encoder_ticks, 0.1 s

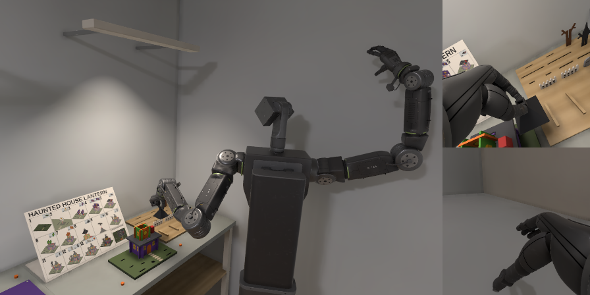R joints 38 109 59 85 128 -60 -17, 127 -361 960, 96 28 -6, -8 45 89, 81, tips 13 -10 103, 18 89 104, 3 90 105, -11 90 102, -24 88 86. L joints -50 12 68 129 47 -64 34, 165 553 198, 28 -9 -96, -43 -90 -3, 3, tips 13 -28 105, 13 -50 106, 6 -37 56, -9 -34 50, -18 -34 45. Torso joints 854. Base. Camera -1123 108 818, 97 11 -21, 12 -99 6
2480,3289,2714,3014,3504,1365,1859,81,13,-10,103,18,89,104,3,90,105,-11,90,102,-24,88,86,1473,2182,2825,3521,2580,1319,2435,3,13,-28,105,13,-50,106,6,-37,56,-9,-34,50,-18,-34,45,854,0,0,2048

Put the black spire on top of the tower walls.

2480,3287,2714,3015,3503,1365,1860,81,13,-10,103,18,89,104,3,90,105,-11,90,102,-24,88,86,1416,2148,2938,3467,2735,1337,2297,0,14,-36,103,14,-42,104,6,-37,56,-8,-34,50,-18,-34,45,855,0,0,2048
